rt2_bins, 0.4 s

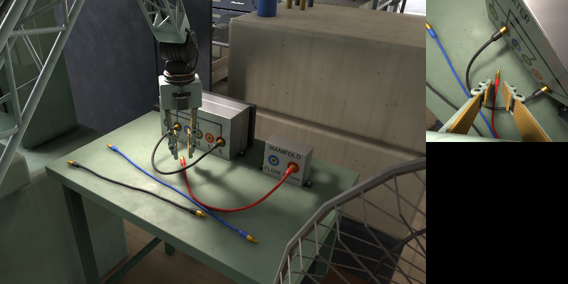R 820 261 59, 0 0 -100, 71 -71 0, 34. Base. Camera 55 -376 675, 71 48 -51, 57 -82 1

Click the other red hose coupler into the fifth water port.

0 128 128 112 127 128 130 206 128 128 128
